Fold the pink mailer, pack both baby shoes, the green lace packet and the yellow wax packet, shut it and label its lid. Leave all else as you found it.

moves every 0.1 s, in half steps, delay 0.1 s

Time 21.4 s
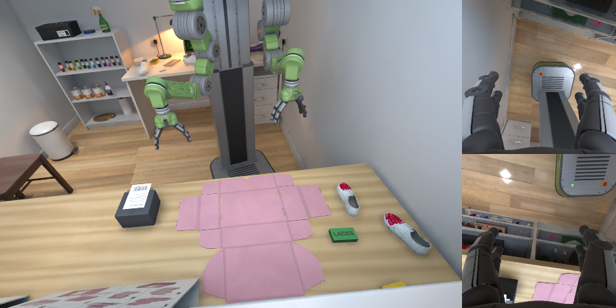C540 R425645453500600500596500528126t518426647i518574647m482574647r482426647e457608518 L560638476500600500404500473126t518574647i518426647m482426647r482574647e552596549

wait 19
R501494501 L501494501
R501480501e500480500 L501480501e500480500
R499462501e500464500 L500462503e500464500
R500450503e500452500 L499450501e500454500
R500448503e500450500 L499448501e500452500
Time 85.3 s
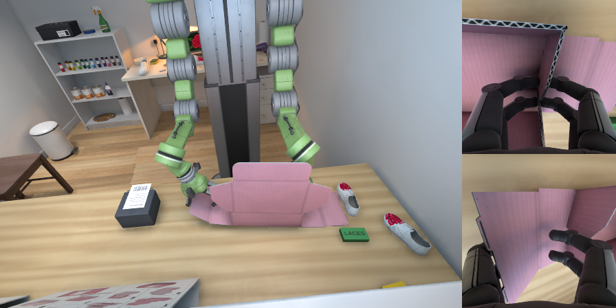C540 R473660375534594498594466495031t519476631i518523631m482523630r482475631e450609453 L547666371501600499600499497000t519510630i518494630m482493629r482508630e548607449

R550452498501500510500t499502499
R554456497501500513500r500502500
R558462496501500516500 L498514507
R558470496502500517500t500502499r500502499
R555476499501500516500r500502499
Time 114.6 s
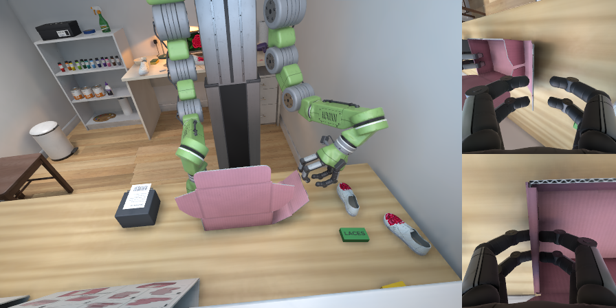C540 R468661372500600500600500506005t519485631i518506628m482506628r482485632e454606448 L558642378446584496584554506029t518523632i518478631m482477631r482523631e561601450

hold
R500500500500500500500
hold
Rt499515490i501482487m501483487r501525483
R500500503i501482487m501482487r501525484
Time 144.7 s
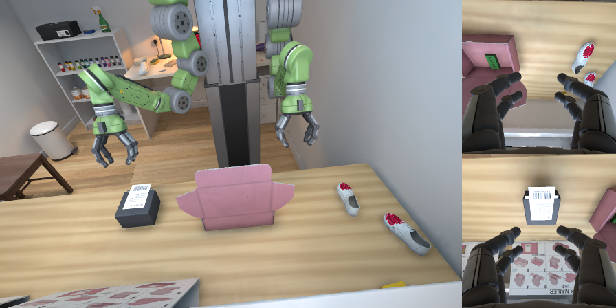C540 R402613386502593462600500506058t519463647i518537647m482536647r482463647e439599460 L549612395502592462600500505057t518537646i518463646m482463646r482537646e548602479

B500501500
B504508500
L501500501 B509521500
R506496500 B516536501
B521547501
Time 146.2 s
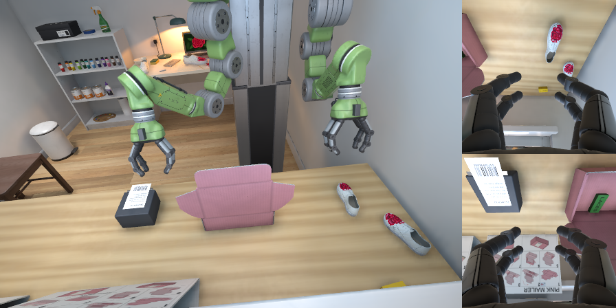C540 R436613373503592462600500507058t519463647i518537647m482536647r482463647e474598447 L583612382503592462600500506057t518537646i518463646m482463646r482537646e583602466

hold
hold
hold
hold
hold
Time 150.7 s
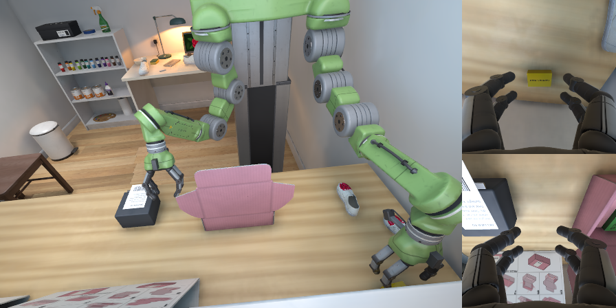C540 R437640372502593462600500507058t519463647i518537647m482536647r482463647e474626447 L596654307502599487599500517077t518547646i518453646m482453646r482547646e589594392

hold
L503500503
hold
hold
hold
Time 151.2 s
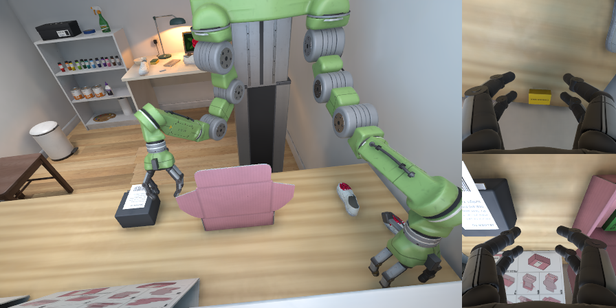C540 R437640372502593462600500507058t519463647i518537647m482536647r482463647e474626447 L596654307502599486599500517077t518547646i518453646m482453646r482547646e589595392

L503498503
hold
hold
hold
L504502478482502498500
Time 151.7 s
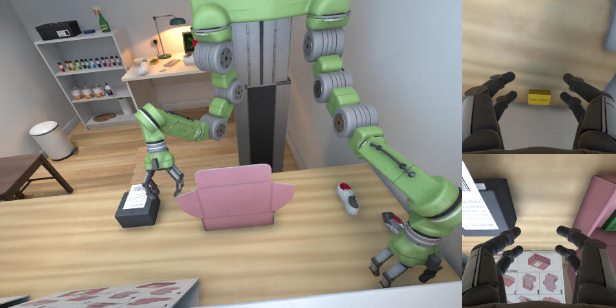C540 R437640372502593462600500507058t519463647i518537647m482536647r482463647e474626447 L596655307502599486599500517077t518547646i518453646m482453646r482547646e589595392

L510506451463502495500
L513512437452504492500
L515514433449504492500
L513528440462502494500
L511538450475502496500
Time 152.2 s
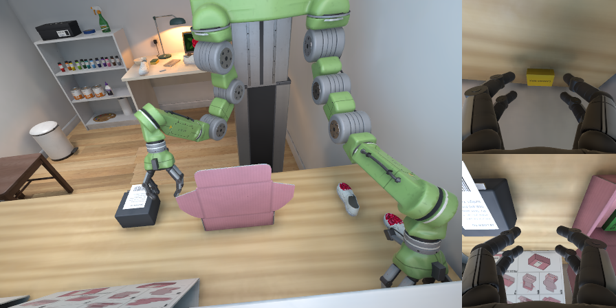C540 R437640373502593462600500507058t519463647i518537647m482536647r482463647e474626447 L599658291507589454599500515077t518547646i518453646m482453646r482547646e589604397

L506538462
L504534478
L503516489
L501506499
hold
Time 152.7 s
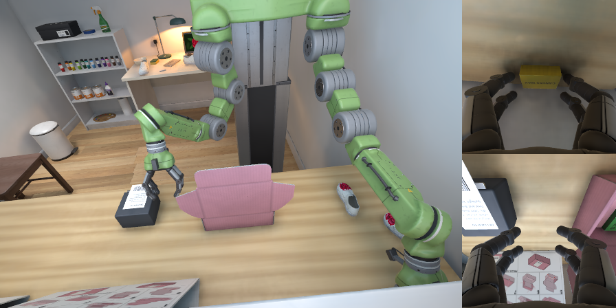C540 R437640372502593462600500507058t519463647i518537647m482536647r482463647e474626447 L600665284507586450599500514077t518547646i518453646m482453646r482547646e589599392

hold
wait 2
Lt500494500i500506500m500506500r500494500
Lt500488500i500512500m500512500r500488500
Lt500492500i500508500m500508500r500492500
Lt500496500i500506500m500506500r500494500
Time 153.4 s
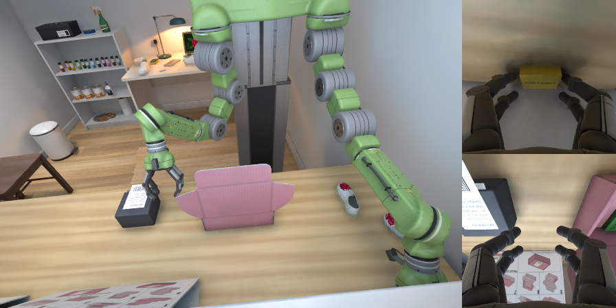C540 R437640372502593462600500507058t519463647i518537647m482536647r482463647e474626447 L600665285507586449599500514062t518539646i518460646m482460646r482540646e589599393

Li500502500m500502500r500498500
Lt500499500i500502500m500502500r500498500
Lt500494500i500508499m500508499r500492499
Lt500490499i500514498m500514498r500486498
Lt500489498i500516497m500514497r500486497
Lt500488498i500518497m500512498r500488498
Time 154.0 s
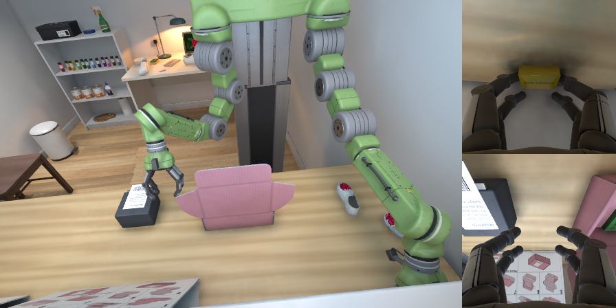C540 R437640372502593462600500507058t519463647i518537647m482536647r482463647e474626447 L600665285507586449599500514055t518535646i518464646m482475645r482525645e589599393

Lt500490499i500514498m500503500r500497500
Lt500492499i500511499m500497501r500503501
Lt500494500i500508500m500493502r500507502
Lt500495499i500507499m500493501r500507501
Lt500496499i500506499m500494501r500506501
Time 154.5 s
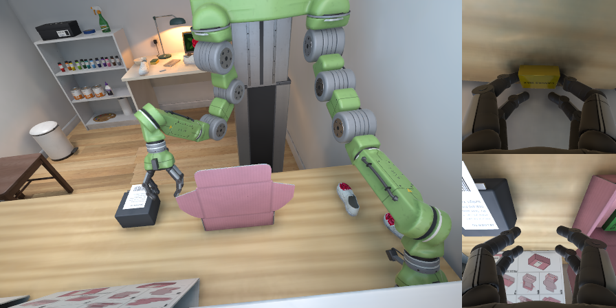C540 R437640372502593462600500507058t519463647i518537647m482536647r482463647e474626447 L600665285507586449599500514055t518535647i518464647m482474645r482526646e589599393

hold
Lt500497500i500505500m500497501r500503501
Li500504500
L501488510m500498500r500502500
L500468521
L498448542
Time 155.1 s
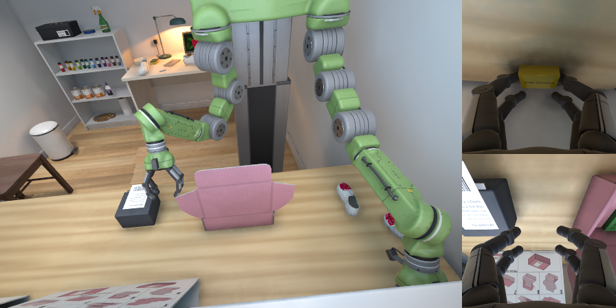C540 R437640372502593462600500507058t519463647i518537647m482536647r482463647e474626447 L600664286507586450599500514056t518536647i518463647m482469646r482531646e589603395

L496436568501500501500i500505499
L494434589503502500500t500495499i500507499m500502500r500498500
L493436597506502500500i500508499m500503500r500497500
L486446598506502500500
L475456601506502500500i500507499m500501500r500499500
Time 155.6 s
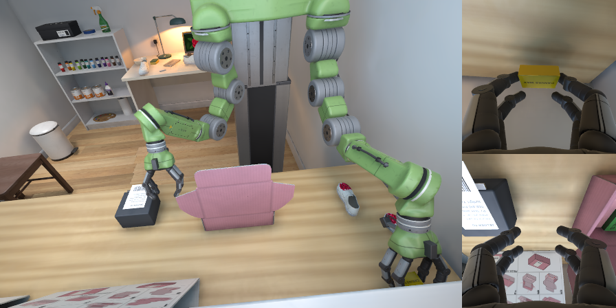C540 R437640373502593462600500507058t519463647i518537647m482536647r482463647e474626447 L598649305507587451599500513056t518535647i518464647m482470646r482530646e588616411

L459470598507504502500t500496499i500506499m500499500r500501500
L445480598507504502500m500498500e480532558
L437488594t500497499i500505499r500502500e477530558
L436494593506502500500t500497500i500504500m500498500r500502500e478526560
L433494593507502502500t500496500i500505500m500499500r500501500e479518557
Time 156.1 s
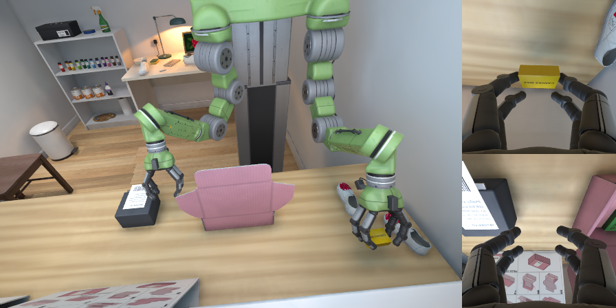C540 R437640372502593462600500507058t519463647i518537647m482536647r482463647e474626447 L586643330505588454599500511056t518536646i518464647m482469646r482531646e582625428

L433496593507504502500t500494500i500509499m500503500r500497500
L433496593507504502500t500493499i500510498m500505499r500496499
L433496593507502502500t500494499i500509499m500503500
L434496591506502500500t500495499i500507499m500501500r500499500
L433496593506502500500t500496499i500506499m500498500r500502500
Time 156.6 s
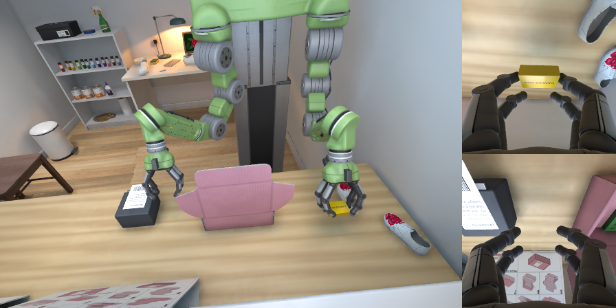C540 R437640372502593462600500507058t519463647i518537647m482536647r482463647e474626447 L569642353504591458600500509055t518535647i518464647m482472646r482528645e578628444

L433496593507504502500i500505500m500497501r500503501
L433496593507504502500t500497500r500503501
L439496587507502502500i500504500m500497501
L443496578506502500500m500498500r500502500
L459498556504502502500
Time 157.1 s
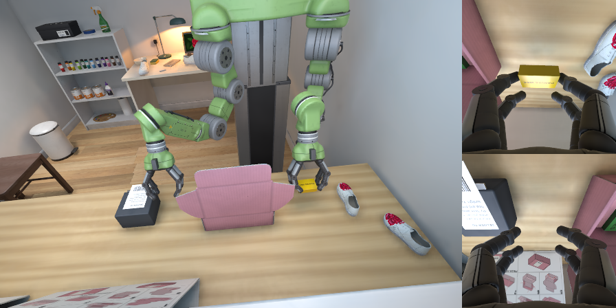C540 R437640373502593462600500507058t519463647i518537647m482536647r482463647e474626447 L553641376503592461600500506056t518536647i518463647m482469647r482531647e579626458

L480500529
L495500510
Li500505499m500501500r500499500
Lt500496499i500506499
Lm500502500r500498500
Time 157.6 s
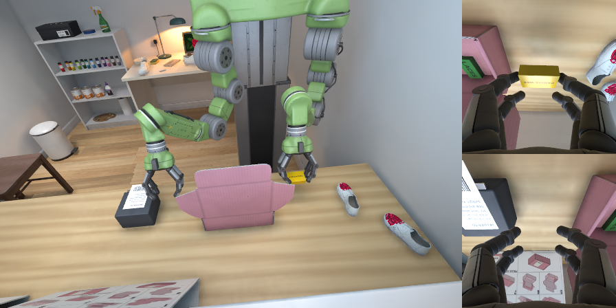C540 R437640372502593462600500507058t519463647i518537647m482536647r482463647e474626447 L549641381502593463600500506056t518536647i518463647m482468647r482532646e579626460

Lr500499500
L499498501
Li500505499m500499500r500501500
Lt500497500
hold
Li500504500r500501500
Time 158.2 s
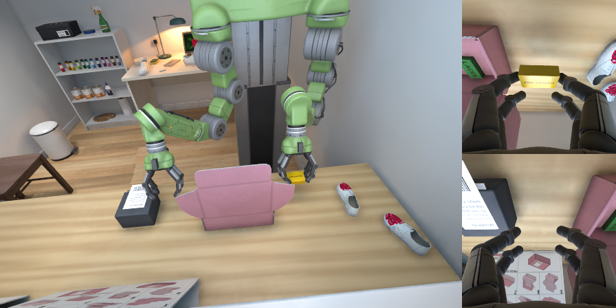C540 R437640372502593462600500507058t519463647i518537647m482536647r482463647e474626447 L548641381502593463600500506056t518536647i518463647m482469647r482531646e579625460

L494498503i500505500m500501500r500499500
L466498501t500496499i500506499e487498485
L432498499i500506499e470494470
L408498496503500500500i500505499e458490460
L400498496m500499500r500501500
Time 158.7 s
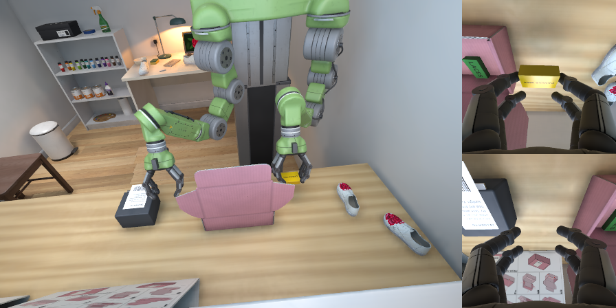C540 R437640373502593462600500507058t519463647i518537647m482536647r482463647e474626447 L539641380502593463600500506056t518536647i518464647m482469647r482531646e574624455

L400496496
L398496497501500501500t500497500
L400496496t500496500
L400496496501502501500i500507500m500501500r500498500
L401500497503502503500t500495499i500507499m500502499
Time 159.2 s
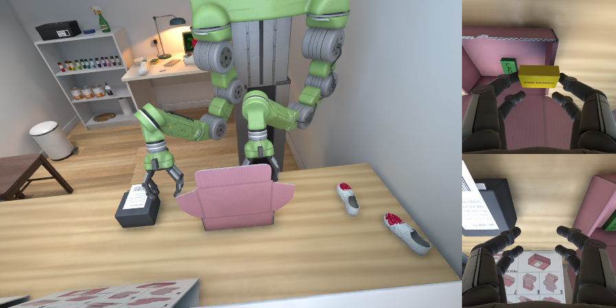C540 R437640372502593462600500507058t519463647i518537647m482536647r482463647e474626447 L513640379503594465600499506056t518536647i518463647m482469647r482531646e559619445

L407508498
L434540498t500496499i500506499m500500499r500501500
L465572500i500505499m500499500
L490590501t500497500m500498501
L501586501
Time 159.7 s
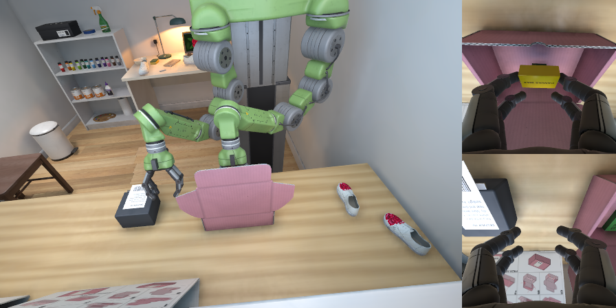C540 R437640372502593462600500507058t519463647i518537647m482536647r482463647e474626447 L495650378502594466600499506056t518536647i518463647m482470646r482531646e552620443

L504570502t500496499i500506499m500501500r500499500
L503550500t500495499i500507499
L501528501500500500500
L503512503t500496500i500505500
Lt500499500i500502500m500499500
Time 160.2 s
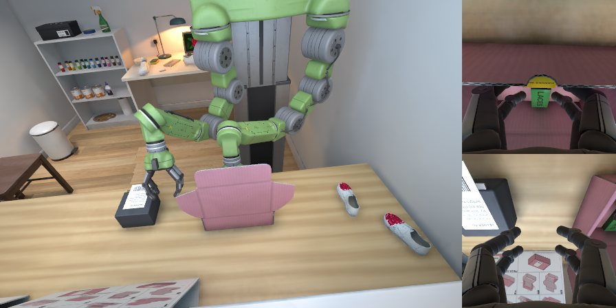C540 R437640372502593462600500507058t519463647i518537647m482536647r482463647e474626447 L495664378502594466600500506056t518536647i518464647m482470646r482530646e554624444

Lt500501500i500499500r500501500
L503500500t500502500i500499500m500498500r500502500
Lt500502500i500498500m500497500r500503500
Lt500503500i500497500m500496500r500504500
Lt500505500i500494500m500492500r500508500
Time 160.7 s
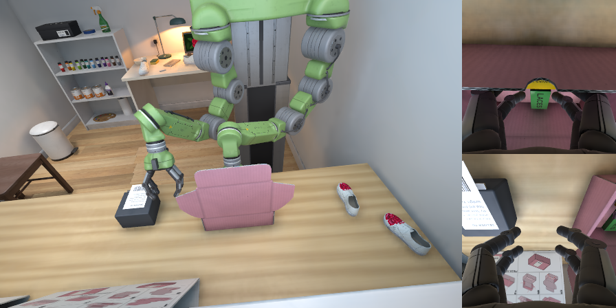C540 R437640372502593462600500507058t519463647i518537647m482536647r482463647e474626447 L495665378502594466600500506060t518538647i518462647m482468646r482532646e554624444

Lt500509500i500491500m500487501r500513501
Lt500506500i500494500
Lm500493500r500507500
hold
hold
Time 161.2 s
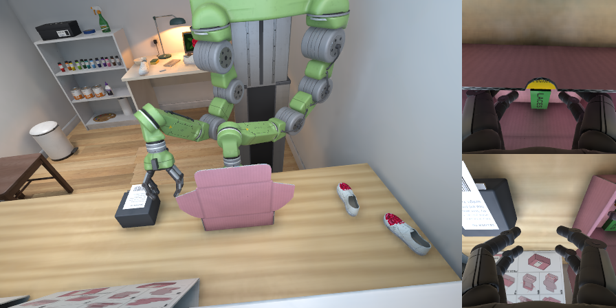C540 R437640372502593462600500507058t519463647i518537647m482536647r482463647e474626447 L495664378502594466600500506076t518546647i518454647m482455647r482545647e554624444

L501462501e493494495
L503424503t500497500i500502500m500503500r500497500e486484491
L510398502t500495500i500505500m500505500r500495500
L527400503m500505500
L559424503t500495500i500505500m500505500r500495500
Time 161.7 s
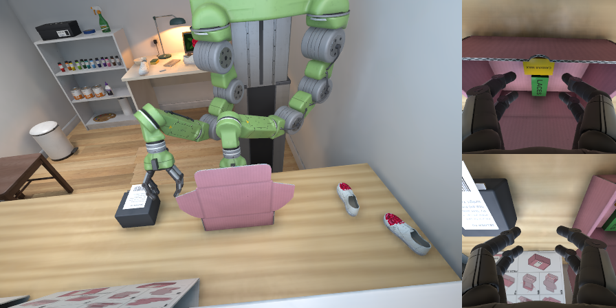C540 R437640372502593462600500507058t519463647i518537647m482536647r482463647e474626447 L496650378502594466600500505070t518543647i518457647m482457646r482542647e552619443

L592458506t500495500i500505500m500505500r500495500
L611482507t500499500i500502500m500502500r500498500
L617490508t500495499i500508499m500508499r500492499
L614494508t500499500i500502500m500502500r500498500
L614496508t500494499i500507499m500507499r500493499
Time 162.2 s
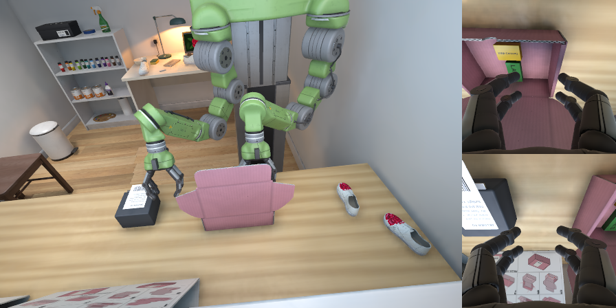C540 R437640372502593462600500507058t519463647i518537647m482536647r482463647e474626447 L521641379501594466600501505057t518537646i518464646m482464646r482535646e568621450

L616496506t500501500i500499500m500498500r500502500
L616496506i500498500
L616496501500498497500m500496501
Re500502500 L614496492503496495500e530492527
L609498475506494492500
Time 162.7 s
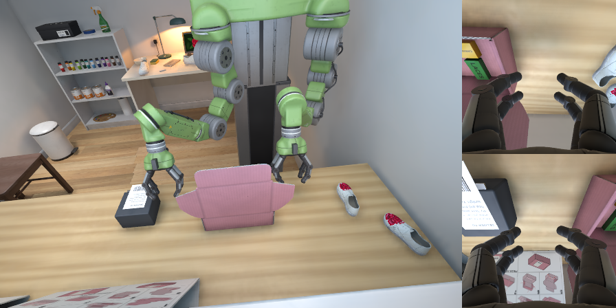C540 R437640373502593462600500507058t519463647i518537647m482536647r482463647e474626447 L549640380502594466600500506057t518537646i518463646m482463646r482536646e579623459

L603500456509492489500
L598502442512490486500
L594500437512488486500
L594500437511488485500
L594500437511490485500
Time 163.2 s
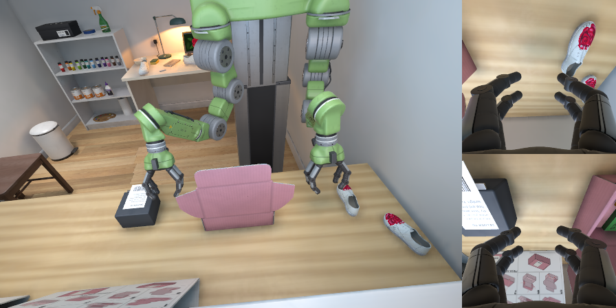C540 R437640372502593462600500507058t519463647i518537647m482536647r482463647e474626447 L575640367513596476599490513058t518537646i518463646m482463647r482536646e579618446

L594500437511490485500
L596500436511488485500
L596500436511488485500
L596500436511490485500
L594500437511490485500
